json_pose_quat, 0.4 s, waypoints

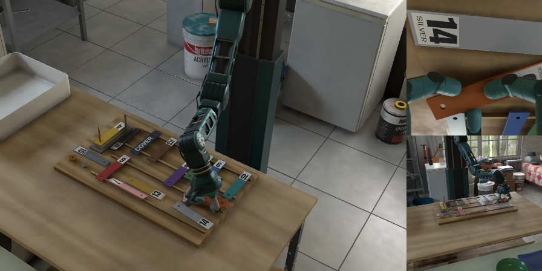R 551 172 35, -23 2 -97, -57 -82 12, 33, tips 0 -26 137, 19 11 135, -23 13 136. Base. Camera 1652 707 1326, -69 -35 -64, -48 88 3
{"arm": {"position": [0.551, 0.172, 0.035], "rotation": [0.025, 0.946, -0.303, -0.112], "gripper": 0.033, "thumb": [0.000, -0.026, 0.137], "index": [0.019, 0.011, 0.135], "middle": [-0.023, 0.013, 0.136]}, "base": [0.000, 0.000, 0.000]}

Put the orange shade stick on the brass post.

{"arm": {"position": [0.560, 0.228, 0.035], "rotation": [0.017, 0.947, -0.306, -0.095], "gripper": 0.031, "thumb": [0.000, -0.024, 0.136], "index": [0.020, 0.012, 0.136], "middle": [-0.022, 0.011, 0.135]}}
